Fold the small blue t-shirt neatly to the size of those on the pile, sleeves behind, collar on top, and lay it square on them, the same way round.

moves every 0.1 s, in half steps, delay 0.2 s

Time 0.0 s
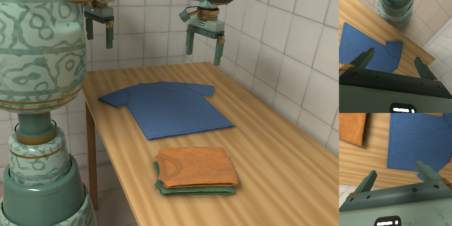C528 R532599524500600499432500573110e528530454 L444600553500600500432500574110e407534615

hold
E491499
E468497
E435493
E401490
E374487
E360486
E360486
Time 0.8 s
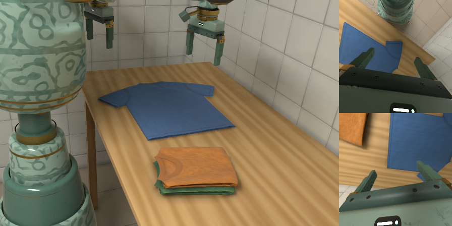C528 R532599524500600499432500573110e528530454 L444600553500600500432500574110e407534615

E375487
E402490
E439494
hold
hold
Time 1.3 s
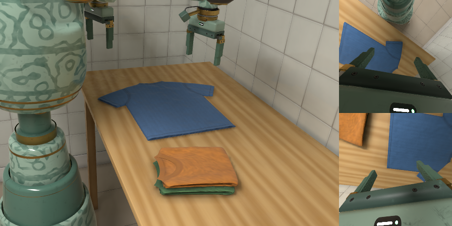C528 R532599524500600499432500573110e528530454 L444600553500600500432500574110e407534615

hold
hold
hold
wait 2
B501501492
B503503477
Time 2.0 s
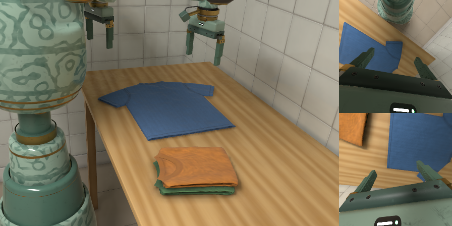C528 R532599524500600499432500573110e528530454 L444600553500600500432500574110e407534615

B505505460
R500500500 L500500500 B506507446
B507508435
B508509430
B509509431
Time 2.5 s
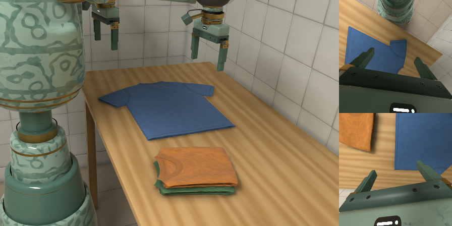C528 R534599511500600499441500581110e523530444 L451601550500600500442500582110e419534616

B508508436
B506506447
B504505462
B503503478
hold
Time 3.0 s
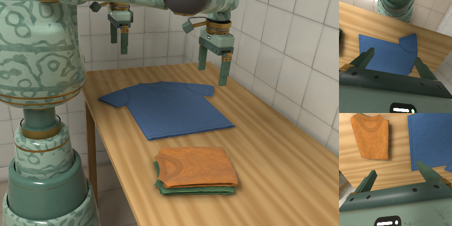C528 R535599485499600499462500593110e506530420 L463601543500600500463500593110e450534614

hold
hold
R499498498
hold
hold
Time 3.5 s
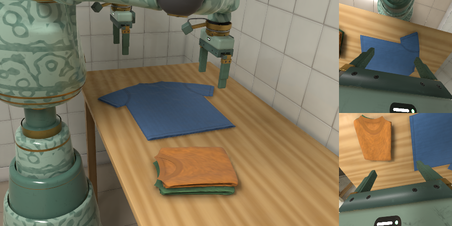C528 R534599483499600499463500593110e505530419 L463600542500600500464500593110e452534614

hold
E507500
E530501
E562503
E597505
E623507
E637507
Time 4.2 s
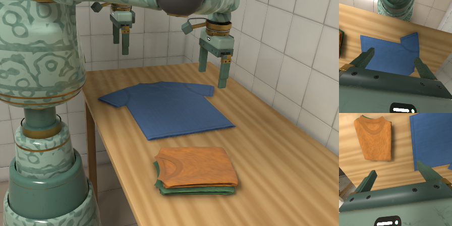C528 R534599483499600499463500593110e505530419 L463600542500600500464500593110e452534614

E637507
E620506
E589505
E552503
hold
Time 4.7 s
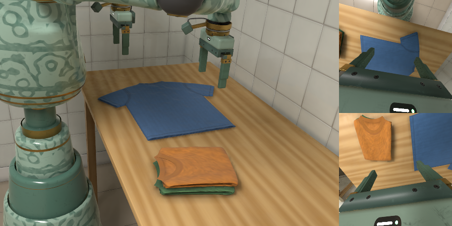C528 R534599483499600499463500593110e505530419 L463601542500600500464500593110e452534614

hold
hold
hold
hold
hold
R500500500
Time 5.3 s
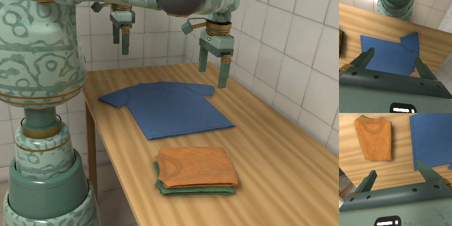C528 R534599483499600499463500593110e505530419 L463601542500600500464500593110e452534614

R500508500e502508501 L500508500e505488498
R498522499e503522499 L500522500e508486495
R498536499e504536500 L500536500e512494492
R500546500e506542500 L501546498499500502500e513512494
R500554500e506548500 L500556500e511538498
R500542500e507542498 L500546500499500502500e508542501
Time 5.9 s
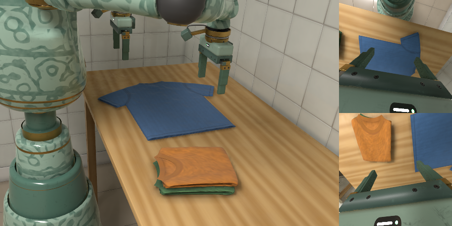C528 R534605483499600499463500593110e506534419 L463606542500600500464500593110e453533613

R499536502e507538498 L502540501499500502500e507542503
R498538499500500500500e507540498 L500544500499500504500e509546505
R498542499e507544498 L502548501499500504500e509552505
R500538500e507542498 L502544501e509548505
R500538500e507542498 L502546501499500504500e509548504
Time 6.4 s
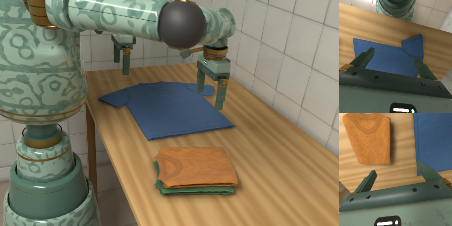C528 R534618483499600499463500593110e508548419 L464621542497600499464500593110e456546613

R500536500e507540498 L500544500e509546504
R498538499e507540498 L500546500499500504500e509548504
R498534499e507538498 L502540501e509544505
R498534499e507538498 L501542503499500504500e509546505
R500534500e508540497 L501544503e510548506
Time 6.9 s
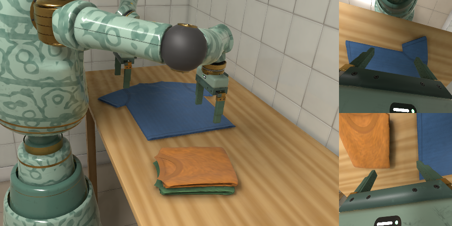C528 R534627483499600499463500593110e509556418 L464632542494600498464500593110e458556614

R500538500e508544497 L502548501499500504500e513552505
R500532500e508544495 L502542501499500504500e513548505
R498522499e507534494 L500528500e511536504
Re503518497 L498512499e506518502
Le502504501
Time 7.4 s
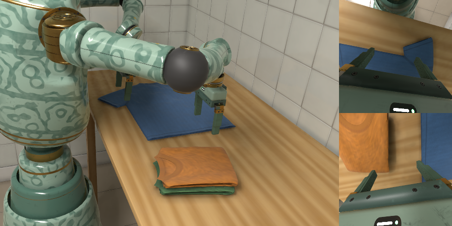C528 R535636483499600499463500593110e511567417 L465643543491600497464500593110e461569615

hold
R498502499
hold
R499500502500500500496 L501500503500500500496
R506498513 L521498517501500498500
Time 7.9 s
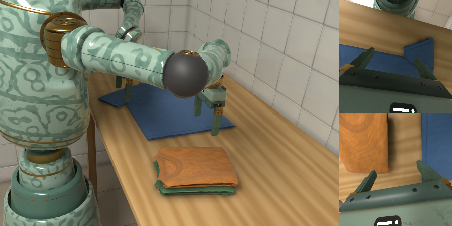C528 R534636483499600499463500593110e511569417 L465644543491600497464500593110e462571615

R516498525500500500496 L545494534501500496496
R522500537 L560492549502500494500
R523500541500500500494 L567490554502500494494
R522500543 L573490556503500493500
R524502544501500498495 L576492559503500493495
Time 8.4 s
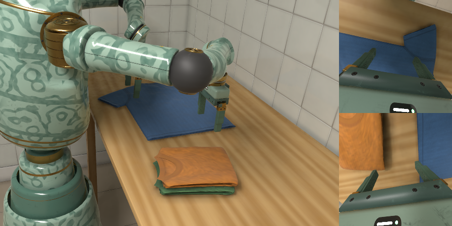C528 R538636489499600499463500593096e514569422 L475642550494600498464500593096e459570619

R528504545 L579494563504500491500
R528504545500500500494 L579496561504500491494
R527504547 L581498562504500491500
R527506547501500498493 L581500562504500491493
R526510544 L581502562504500489500
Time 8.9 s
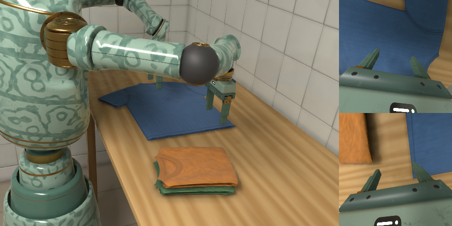C528 R545637501499600499463501593085e518570434 L495641566501600500464500593085e454569624

R526512544503500499494 L581504562504500489494
R526514544 L580506559504498489500
R525514542500500500493 L579508556504498489493
R523516539 L576512553504500489500
R522518537501500498494 L570514551504500489494
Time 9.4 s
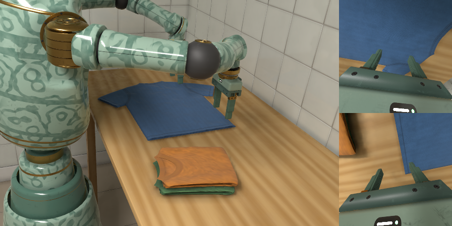C528 R553641514499600500463500593065e521573451 L519642584510599504464500593065e455573624

R520520536 L567516548504500489500
R519520533501500498494 L567518543504500489494
R518522531 L563520542504500489500
R517522528501500498495 L556522537504500489495
R513522527 L553522534504500491500
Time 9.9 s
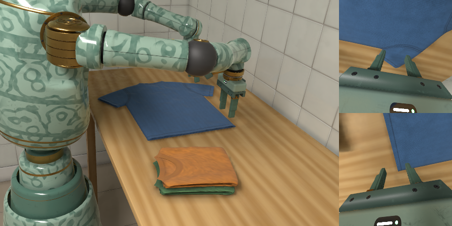C528 R558646522500600500463500593053e521576461 L536646595517598507464500593053e459578619

R514522525500500500496 L549524530504500491496
R514522520 L546522526504500491500
R510522519501500498496 L541524522504500491496
R507522516501500498500 L538522519504500491500
R506520513e491500533 L531520514503500493500
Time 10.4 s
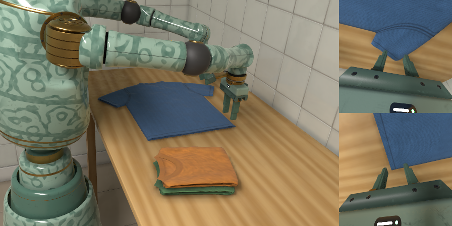C528 R562652529500600500463500593040e519581474 L550653605525596510464500593040e465585609

R505510508e493492523 L521512508
hold
L501500498
hold
hold
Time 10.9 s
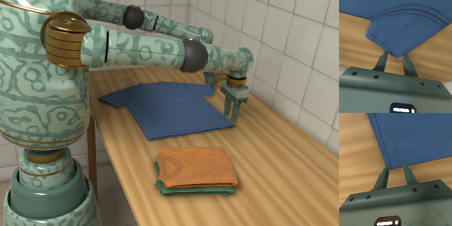C528 R564655531500600500463500593040e517581479 L554655607528595511464500593040e468587603

hold
L499498497
R498498499
L498498499
L498498499
hold
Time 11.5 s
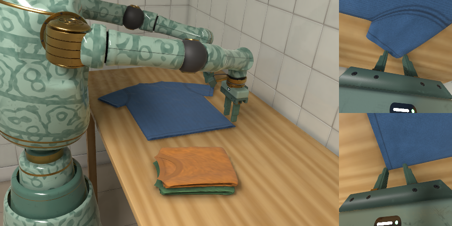C528 R563655531500600500463500593040e517581479 L554656607528595511464500593040e468587603

hold
R499506502e497494507 L502504501
R502514501e494490515 L504510501
R502514501e495490518 L506514502
R503512499e495494513 L506512502
R502508501e494498510 L503510499
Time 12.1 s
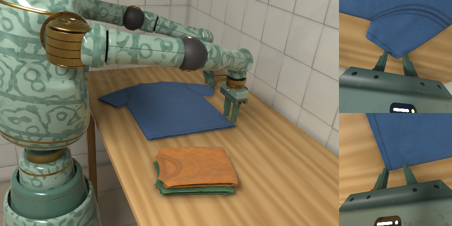C528 R564656531500600500463500593040e517580481 L555657607528595511464500593040e468588602

R500506500 L500508500
R498506499501500498500 L500506500
R501506498 L498506499
hold
R500500500500502500500
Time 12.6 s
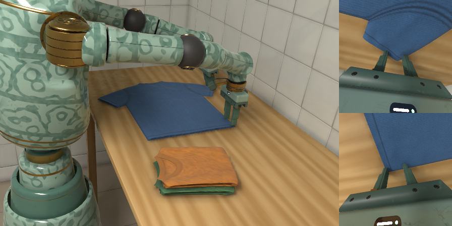C528 R564659531500600500463500593040e516579483 L556659607528595511464500593040e469589597

hold
hold
L499504502
R498500499 L499508502
hold
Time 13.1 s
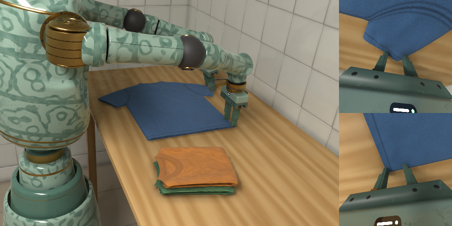C528 R564660531501600500464500593040e516580483 L556660607528595511464500593040e469589598

hold
hold
hold
R499500502500500500495 L498508499500498500493
R500498504500500500490 L499508497500498500490
R498498506 L500508496500500500500
